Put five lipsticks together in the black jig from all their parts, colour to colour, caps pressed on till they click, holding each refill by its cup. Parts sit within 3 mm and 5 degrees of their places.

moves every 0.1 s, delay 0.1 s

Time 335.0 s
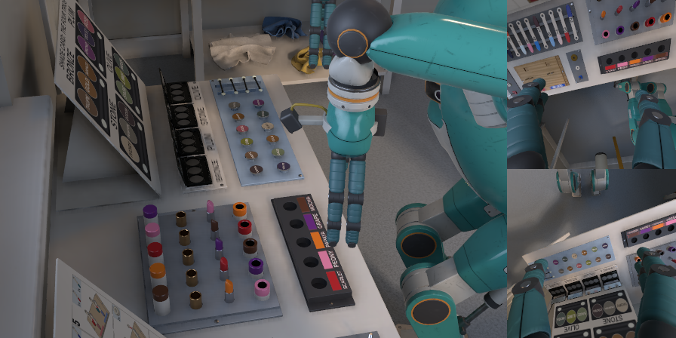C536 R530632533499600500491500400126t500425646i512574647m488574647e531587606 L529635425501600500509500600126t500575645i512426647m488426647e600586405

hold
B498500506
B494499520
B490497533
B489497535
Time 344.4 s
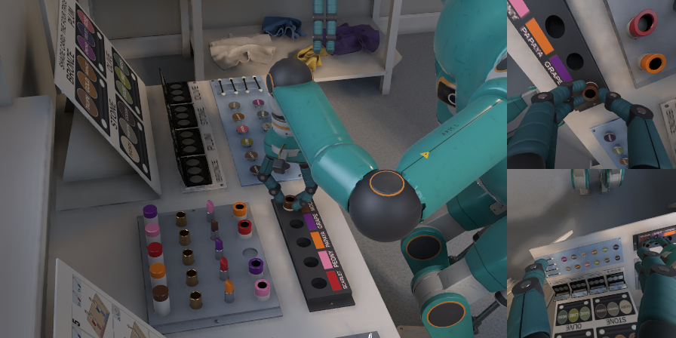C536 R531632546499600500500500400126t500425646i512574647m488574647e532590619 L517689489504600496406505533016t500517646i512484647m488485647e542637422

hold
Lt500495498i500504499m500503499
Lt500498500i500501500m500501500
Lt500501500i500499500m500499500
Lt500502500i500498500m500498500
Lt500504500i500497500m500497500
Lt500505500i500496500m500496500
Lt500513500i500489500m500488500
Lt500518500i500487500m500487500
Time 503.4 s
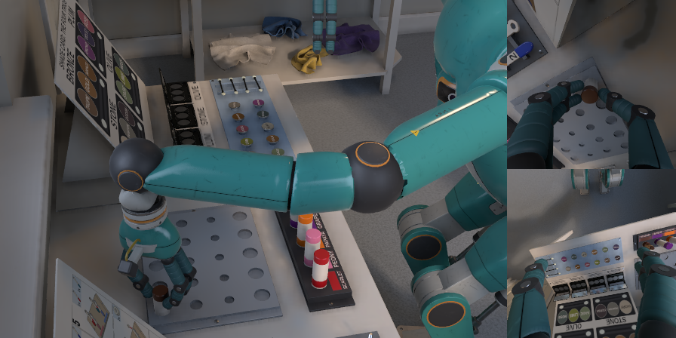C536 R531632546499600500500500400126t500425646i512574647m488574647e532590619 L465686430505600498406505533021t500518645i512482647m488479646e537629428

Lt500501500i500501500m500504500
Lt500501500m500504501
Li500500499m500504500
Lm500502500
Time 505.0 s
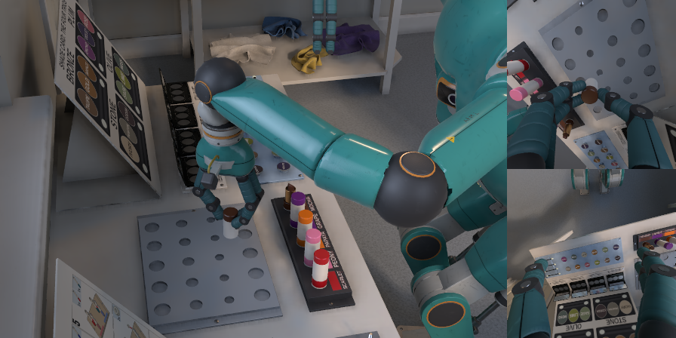C536 R531632546499600500500500400126t500425646i512574647m488574647e532590619 L493672462504600497406505533015t500516645i512484646m488484646e547625416

L533490542
L533490541e492492508
L531492538e491489509
L528495534e490494510
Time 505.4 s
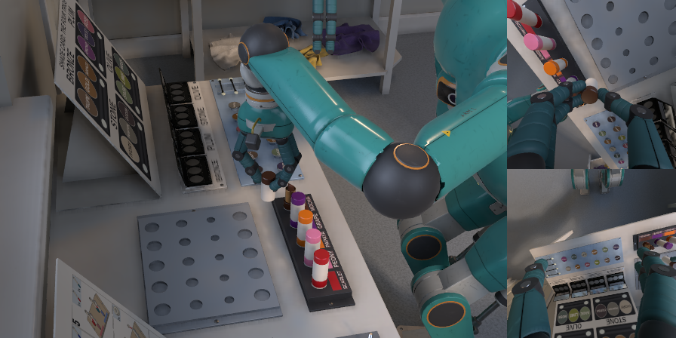C536 R531632546499600500500500400126t500425646i512574647m488574647e532590619 L506668477504600498406505533015t500516645i512484646m488484646e545623418

L521500526t500495498m500504499
L513502516i500505498
L507504508t500496498m500503499
L502503503
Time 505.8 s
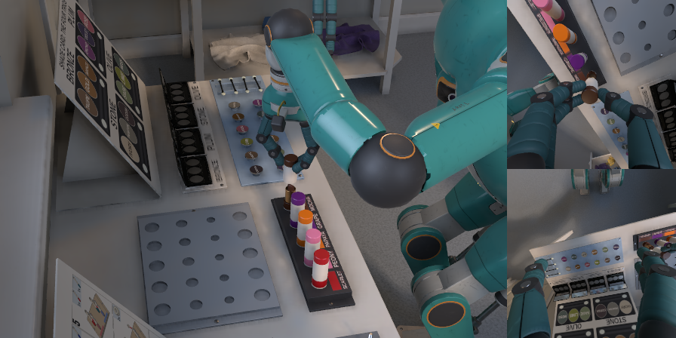C536 R531632546499600500500500400126t500425646i512574647m488574647e532590619 L516667489505600498406505533016t500517645i512484646m488484646e541622422

L500502500t500495499i500504499
hold
hold
hold
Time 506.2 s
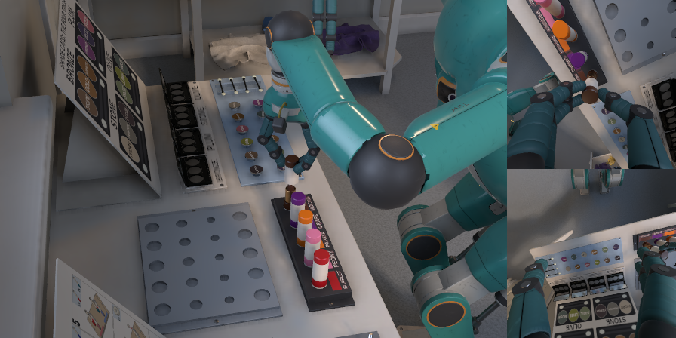C536 R531632546499600500500500400126t500425646i512574647m488574647e532590619 L516668489505600498406505533016t500517646i512484646m488484646e541623422

hold
L500503500
L500506500
L500508500
L500509500
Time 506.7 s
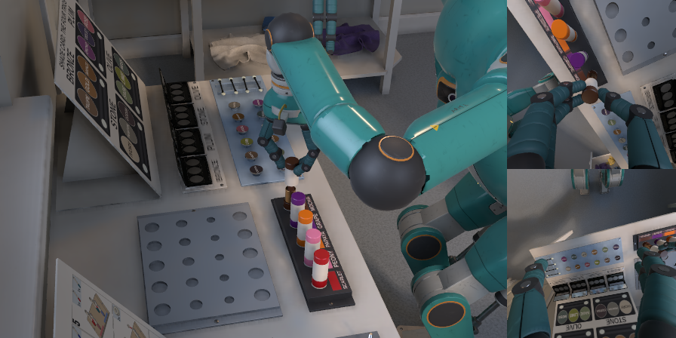C536 R531632546499600500500500400126t500425646i512574647m488574647e532590619 L516670489505600498406505533016t500517646i512484646m488484646e541623422

L500508500
L500506500
L500508500
L500512500
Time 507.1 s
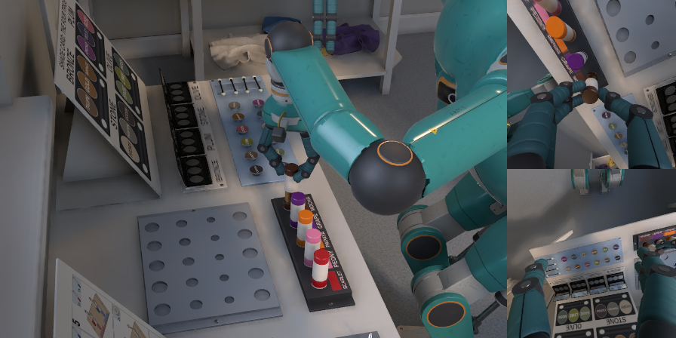C536 R531632546499600500500500400126t500425646i512574647m488574647e532590619 L516673489505600498406506533016t500517646i512484646m488484646e541625422

L500513500
L500511500
hold
hold
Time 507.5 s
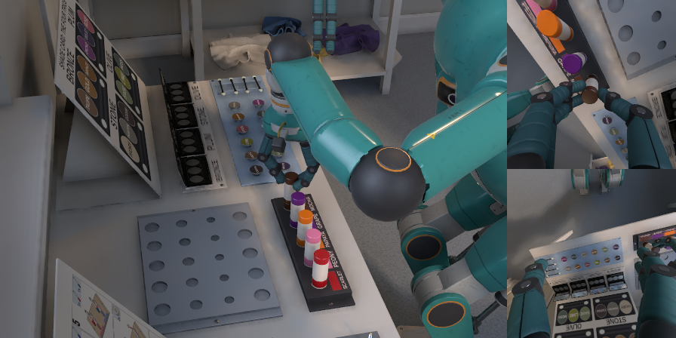C536 R531632546499600500500500400126t500425646i512574647m488574647e532590619 L516678489505600498406505533016t500517646i512484647m488483646e542627421

L500500500
hold
Lt500493497i500506498m500504499
L500502500t500487494i500511496m500509497
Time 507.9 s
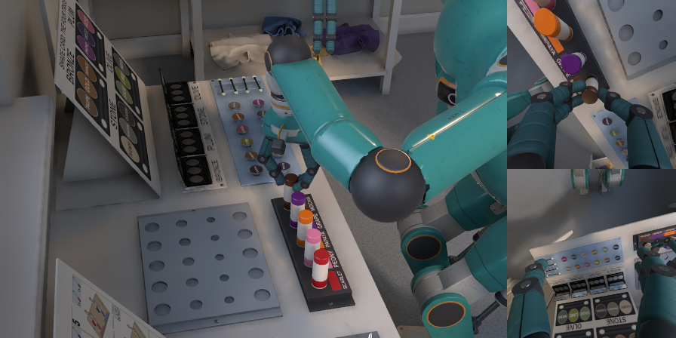C536 R531632546499600500500500400126t500425646i512574647m488574647e532590619 L516678489505600498406505533016t500517646i512484647m488483646e542627421

L500503500t500480491i500517493m500515495
L500505500t500481491m500515494
L500507500
L500508500t500480490i500517493m500515494
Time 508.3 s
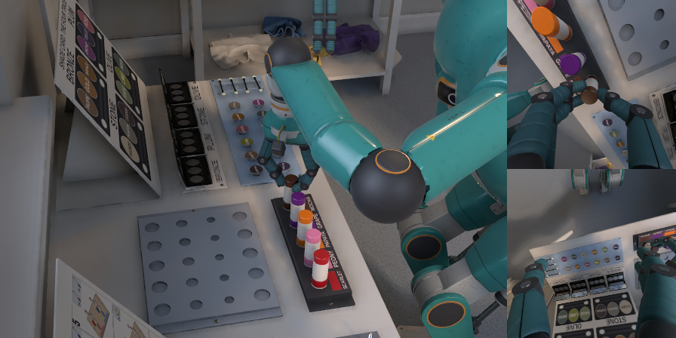C536 R531632546499600500500500400126t500425646i512574647m488574647e532590619 L516679489505600498406505533013t500515645i512485646m488485646e542628421

L500509500t500477489i500519492m500517494
Lt500475487i500521491m500519492
Lt500474486i500522490m500520492
L501502499
